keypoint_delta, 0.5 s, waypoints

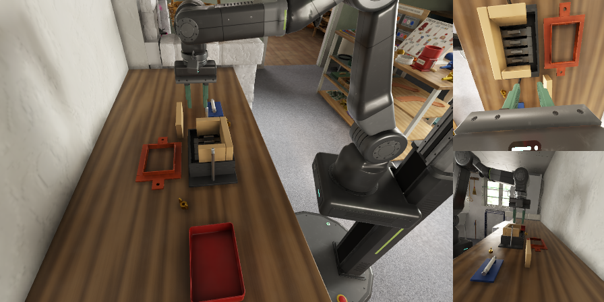R -77 348 605, 0 100 0, -99 0 -15, 36. Base. Camera 502, 2 67 75, 100 -3 0

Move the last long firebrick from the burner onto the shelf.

R579489422501500500501500501 B500500500
